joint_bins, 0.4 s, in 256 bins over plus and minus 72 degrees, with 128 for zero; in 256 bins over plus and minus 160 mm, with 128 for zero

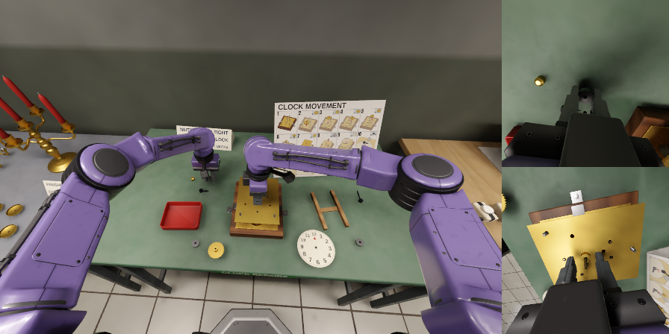R joints 87 20 80 89 -64 -95 11, 492 -23 108, -1 0 -100, 100 -6 -1, 34. L joints 94 10 40 50 -31 -68 43, 631 166 26, 0 0 -100, -4 -100 0, 23. Torso joints 805. Base. Head 0 50. Camera 127 1 696, 64 0 -77, 0 -100 0

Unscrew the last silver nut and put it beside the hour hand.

127 128 127 127 127 129 127 93 127 127 128 126 128 128 127 0 128 128 128 128 128 128
